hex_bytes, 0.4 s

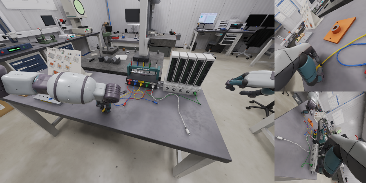R 464 278 329, 13 85 51, -85 -18 50, 10, tips 25 37 134, 26 80 135, 9 54 93. L -240 532 415, -14 98 -11, 79 5 -61, 9, tips 25 -37 133, 26 -79 135, 9 -55 93. Base. Camera 534, 0 65 76, 100 0 0

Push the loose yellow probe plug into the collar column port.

800800800800800800EB3800800800800800800800800800803800821800800800F597F37D37F68008387F9800800800800800800
